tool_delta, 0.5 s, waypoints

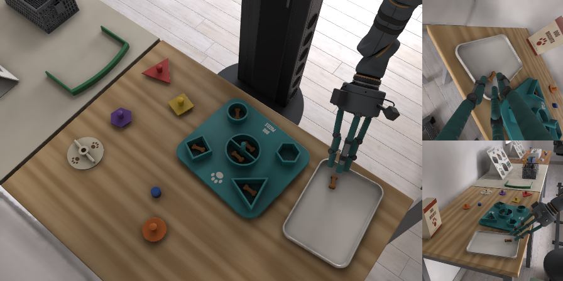R 295 953 437, -24 65 -72, -21 -76 -61, 29. Camera 996, -2 88 47, 100 2 0

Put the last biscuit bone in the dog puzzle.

R500499522500500500471
